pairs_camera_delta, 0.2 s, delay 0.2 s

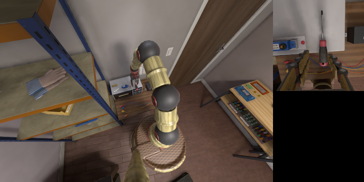R -19 -87 1094, 0 48 88, 96 -24 13, 50. Base. Camera 1003, 0 -48 -88

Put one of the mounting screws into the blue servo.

position x=-106 y=-11 z=+5 rotation rx=-1.0 ry=+0.1 rz=-1.0 grip=-32 | base forward=+0 left=+0 turn_left=+0.0
